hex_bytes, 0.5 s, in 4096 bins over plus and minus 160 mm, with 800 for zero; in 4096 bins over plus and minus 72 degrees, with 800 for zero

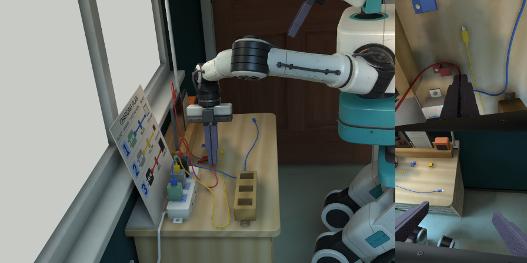R 292 431 1611, -52 85 -6, 17 16 97, 128. L -26 685 1197, -3 97 -24, 99 0 -14, 3. Camera 709, -5 44 90, 99 10 0

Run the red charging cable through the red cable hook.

7FF8007FF8008008000008116F78608D87FD801FF9
